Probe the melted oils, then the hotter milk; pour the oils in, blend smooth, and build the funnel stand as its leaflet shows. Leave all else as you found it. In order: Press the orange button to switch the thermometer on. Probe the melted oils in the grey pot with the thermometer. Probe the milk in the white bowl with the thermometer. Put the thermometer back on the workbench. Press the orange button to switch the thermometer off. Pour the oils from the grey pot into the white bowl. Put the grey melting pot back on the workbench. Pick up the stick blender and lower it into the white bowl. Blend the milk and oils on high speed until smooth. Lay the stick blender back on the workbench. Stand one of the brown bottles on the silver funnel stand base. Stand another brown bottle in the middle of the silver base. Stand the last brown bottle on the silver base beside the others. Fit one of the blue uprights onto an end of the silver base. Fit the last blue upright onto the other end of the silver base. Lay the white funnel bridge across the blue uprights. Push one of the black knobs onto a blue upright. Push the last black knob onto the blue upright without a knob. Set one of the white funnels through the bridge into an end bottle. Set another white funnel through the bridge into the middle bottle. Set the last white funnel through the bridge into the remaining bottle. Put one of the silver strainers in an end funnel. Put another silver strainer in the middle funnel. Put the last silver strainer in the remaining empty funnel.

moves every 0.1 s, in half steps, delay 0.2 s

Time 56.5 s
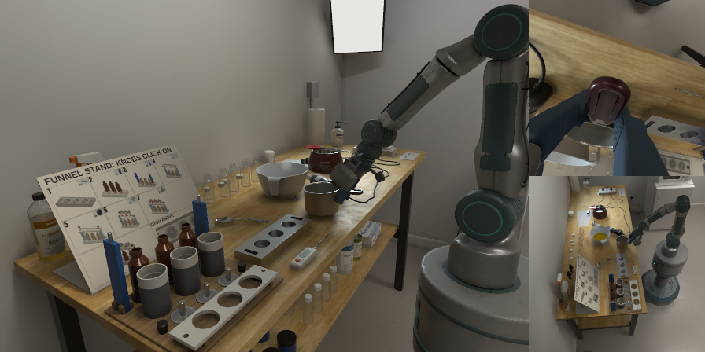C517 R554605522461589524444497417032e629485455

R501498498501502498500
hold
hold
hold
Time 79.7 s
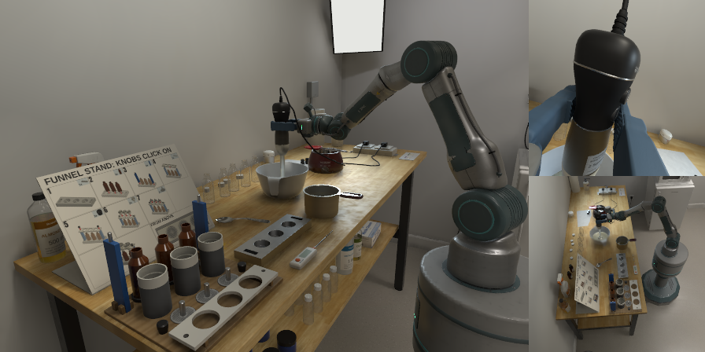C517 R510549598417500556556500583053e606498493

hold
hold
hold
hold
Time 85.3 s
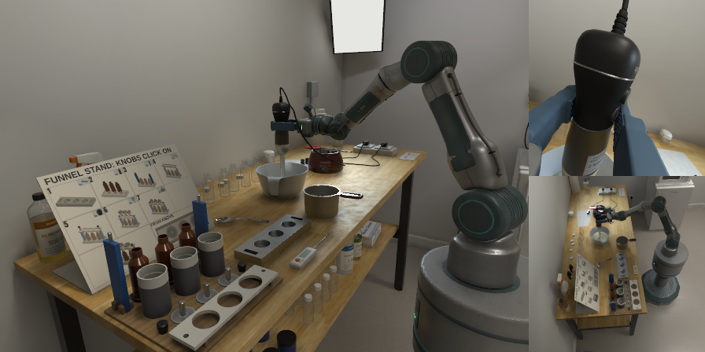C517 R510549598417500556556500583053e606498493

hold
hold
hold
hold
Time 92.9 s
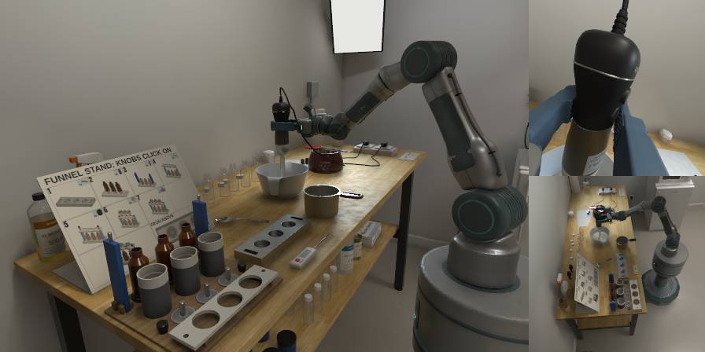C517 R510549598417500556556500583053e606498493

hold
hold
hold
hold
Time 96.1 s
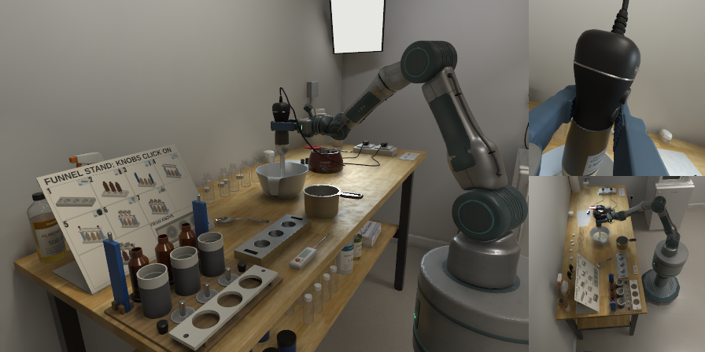C517 R510549598417500556556499583053e606498493

hold
hold
hold
hold
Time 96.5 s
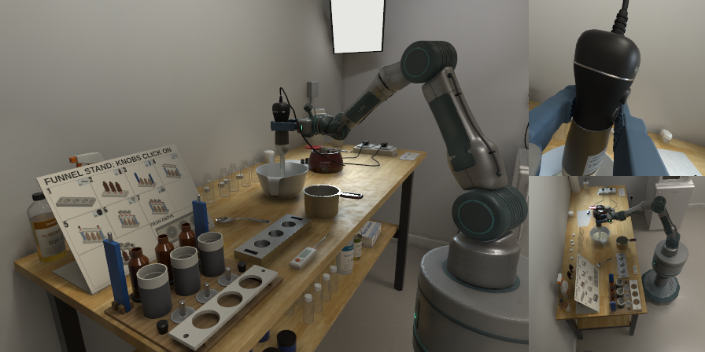C517 R510549598417500556556499583053e606498493

hold
hold
hold
hold
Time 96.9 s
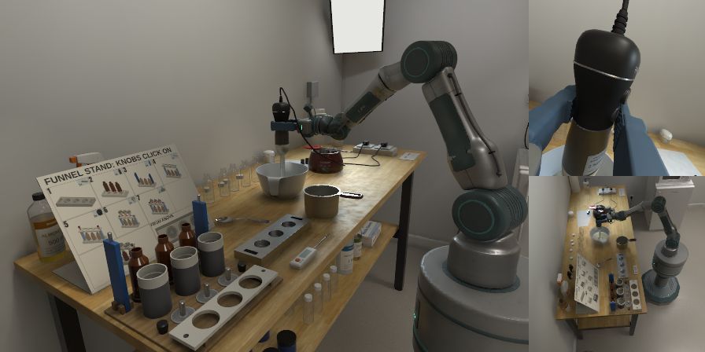C517 R510549598417500556556499583053e606498493

hold
hold
hold
hold
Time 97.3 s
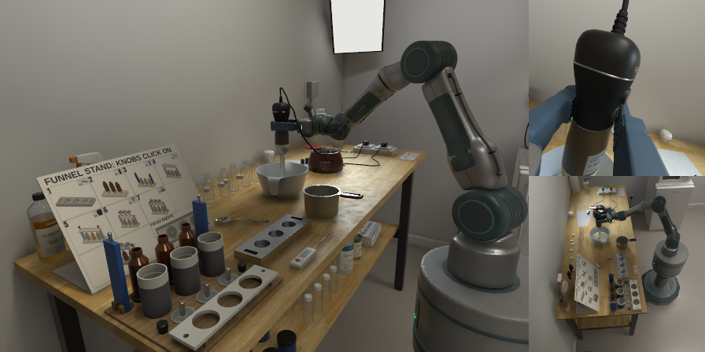C517 R510549598417500556556499583053e606498493

hold
hold
hold
hold
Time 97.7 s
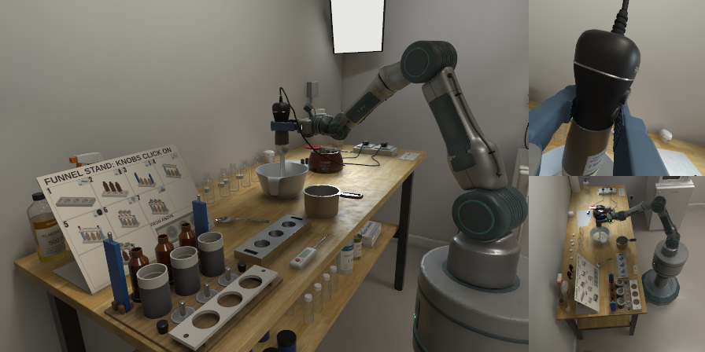C517 R510549598417500556556499583053e606498493

hold
hold
hold
hold
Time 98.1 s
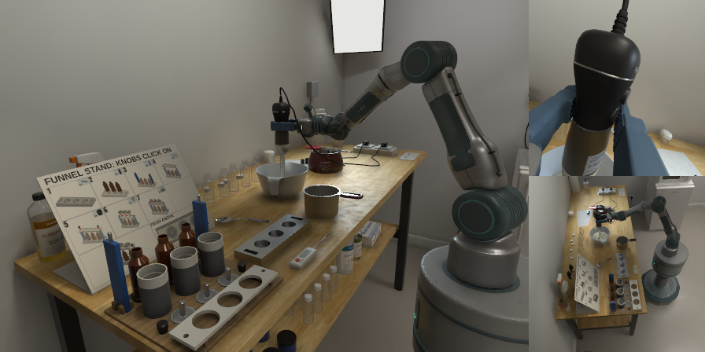C517 R510549598417500556556499583053e606498493

hold
hold
hold
hold
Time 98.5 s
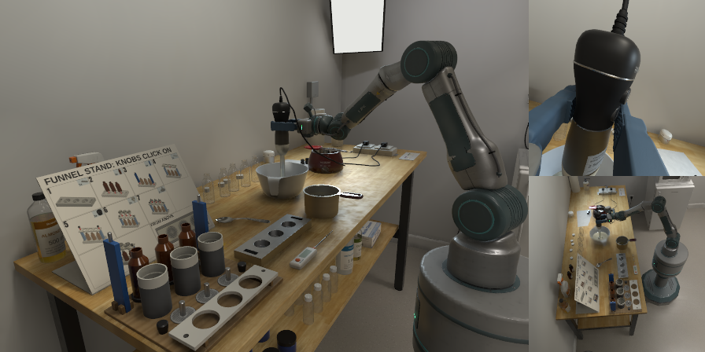C517 R510549598417500556556499583053e606498493

hold
hold
hold
hold
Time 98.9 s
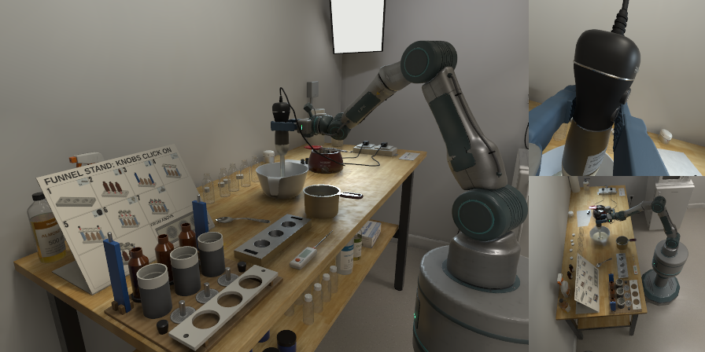C517 R510549598417500556556499583053e606498493

hold
hold
hold
hold
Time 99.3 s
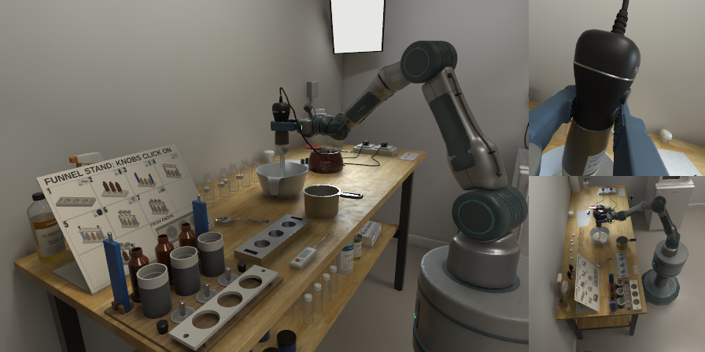C517 R510549598417500556556499583053e606498493

hold
hold
hold
hold
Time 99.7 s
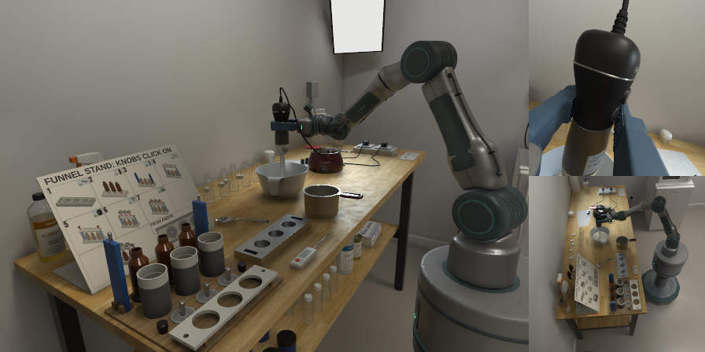C517 R510549598417500556556499583053e606498493

hold
hold
hold
hold
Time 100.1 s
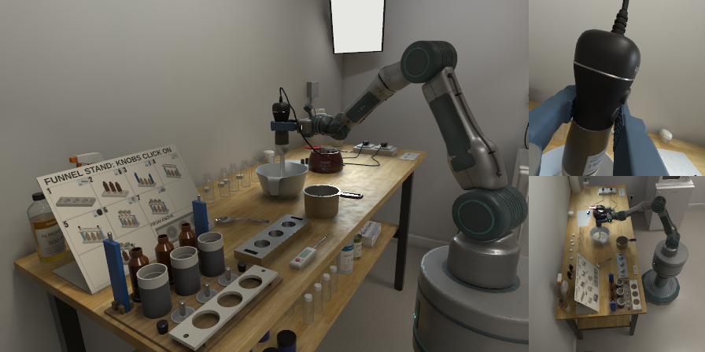C517 R510549598417500556556499583053e606498493

hold
hold
hold
hold
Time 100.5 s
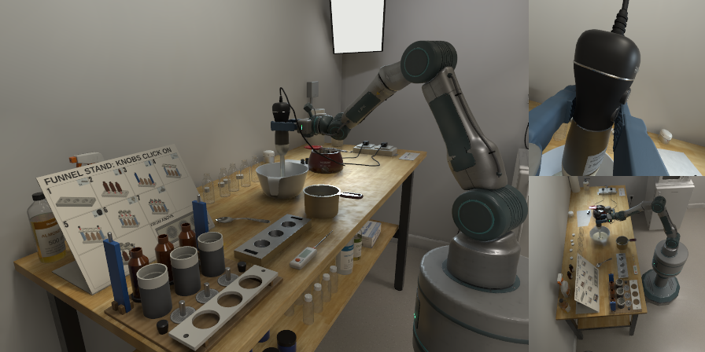C517 R510549598417500556556499583053e606498493

hold
hold
hold
hold
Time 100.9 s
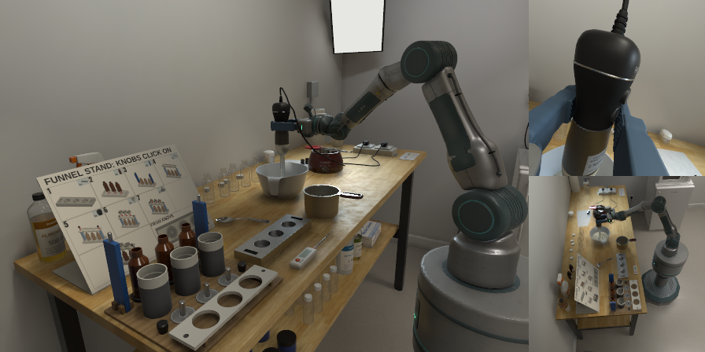C517 R510549598417500556556499583053e606498493

hold
hold
hold
hold
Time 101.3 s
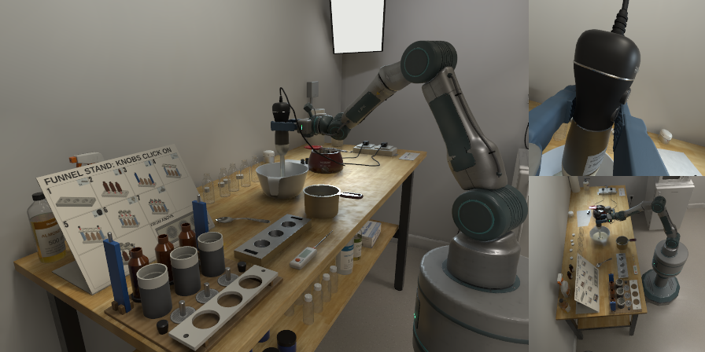C517 R510549598417500556556499583053e606498493

hold
hold
hold
hold
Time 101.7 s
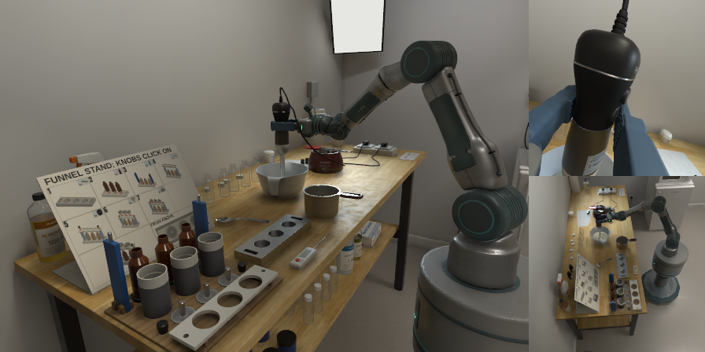C517 R510549598417500556556499583053e606498493

hold
hold
hold
hold
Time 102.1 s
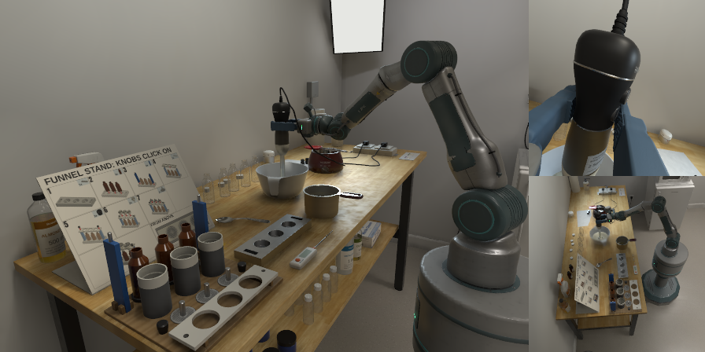C517 R510549598417500556556499583053e606498493

hold
hold
hold
hold
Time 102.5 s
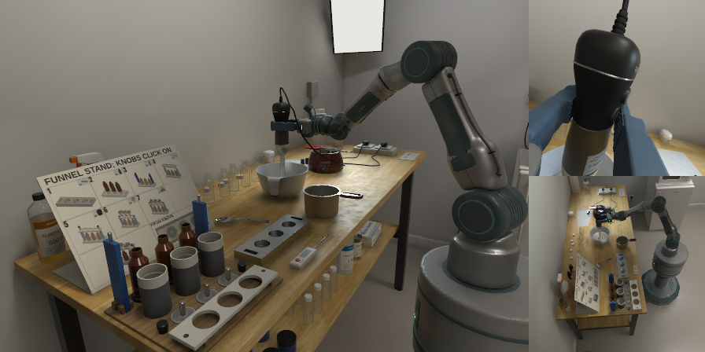C517 R510549598417500556556499583053e606498493

hold
hold
hold
hold
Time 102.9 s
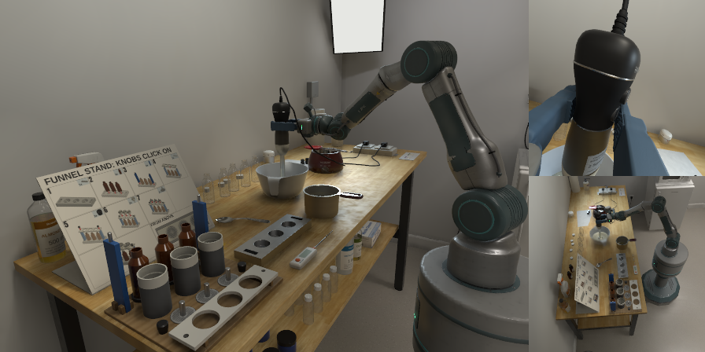C517 R510549598417500556556499583053e606498493

hold
hold
hold
hold
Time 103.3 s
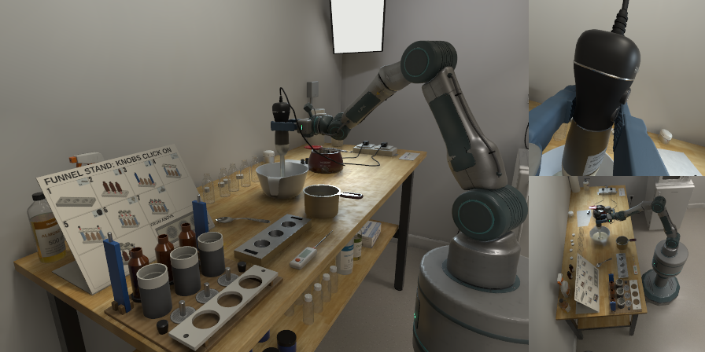C517 R510549598417500556556499583053e606498493

hold
hold
hold
hold
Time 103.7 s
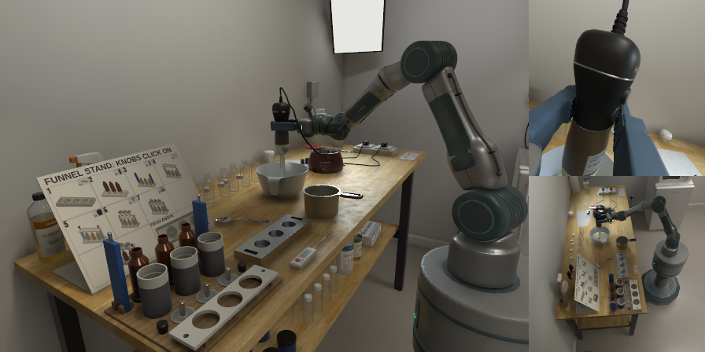C517 R510549598417500556556499583053e606498493

hold
hold
hold
hold
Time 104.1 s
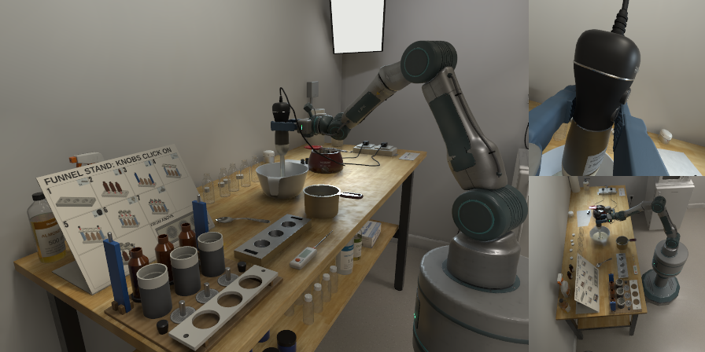C517 R510549598417500556556499583053e606498493

hold
hold
hold
hold
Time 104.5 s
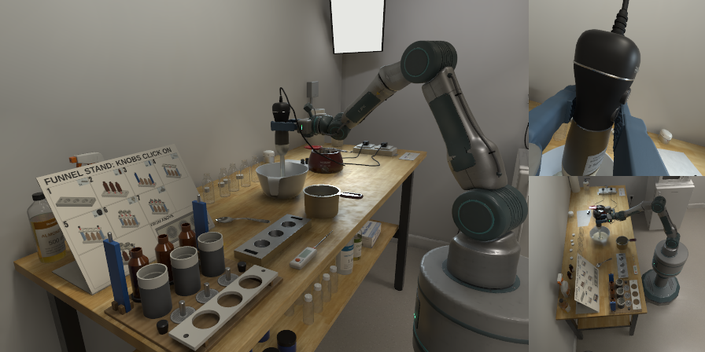C517 R510549598417500556556499583053e606498493

hold
hold
hold
hold
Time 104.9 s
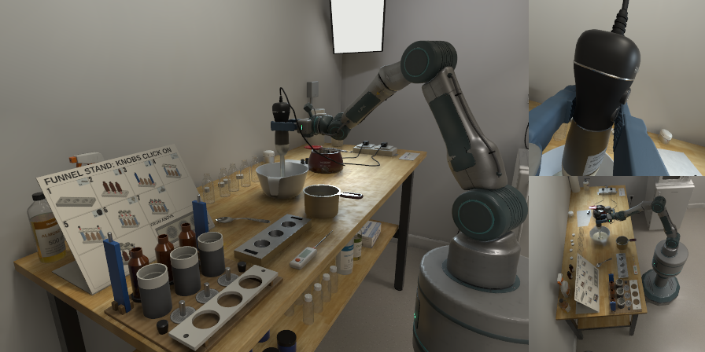C517 R510549598417500556556499583053e606498493

hold
hold
hold
hold
